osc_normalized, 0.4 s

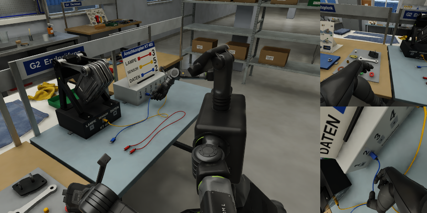R 472 -452 87, 44 86 -26, 33 -42 -84, 12, tips 17 28 106, 18 66 108, 6 43 75, -10 40 66, -21 39 59. L 379 369 172, 11 -63 -77, -98 -17 0, 96, tips 15 12 123, 21 -106 124, 4 -106 125, -13 -107 122, -28 -104 102. Base. Camera 20 753 757, 27 -82 -50, -95 -31 0

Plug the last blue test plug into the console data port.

[0.073, 0.665, 0.001, -0.327, -0.330, 0.391, 0.74, 0.000, 0.000, 0.000, 0.000, 0.000, 0.000, 0.000, 0.000, 0.000, 0.000, 0.000, 0.000, 0.000, 0.000, 0.000, -0.001, 0.003, -0.001, 0.000, 0.000, 0.000, -1.00, 0.000, 0.000, 0.000, 0.000, 0.000, 0.000, 0.000, 0.000, 0.000, 0.000, 0.000, 0.000, 0.000, 0.000, 0.000, 0.000, 0.000, 0.000]
